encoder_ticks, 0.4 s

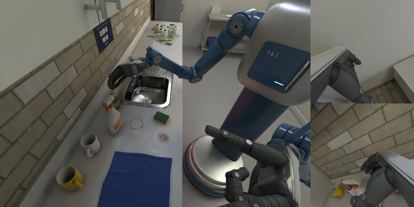R joints -5 25 25 123 35 -55 70, 697 -490 283, 72 54 -43, 60 -80 1, 95, tips 21 8 177, 30 125 178, 6 125 178, -18 126 173, -39 128 155. L joints 15 12 -17 130 -9 -49 118, 754 101 480, 69 -71 14, -72 -70 4, 97, tips 21 16 175, 22 -143 178, 9 -62 105, -14 -57 94, -30 -55 85. Torso joints 566. Camera 924 109 760, -45 -56 -70, -80 60 3
1996,2332,2335,3447,2442,1420,2841,95,21,8,177,30,125,178,6,125,178,-18,126,173,-39,128,155,2222,2182,1853,3526,1946,1495,3388,97,21,16,175,22,-143,178,9,-62,105,-14,-57,94,-30,-55,85,566

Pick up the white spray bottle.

2014,2326,2310,3409,2434,1445,2828,96,21,8,176,30,125,178,6,124,178,-18,126,173,-39,128,155,2222,2182,1853,3525,1946,1495,3388,97,21,15,175,22,-148,176,8,-62,105,-14,-57,95,-30,-55,85,566
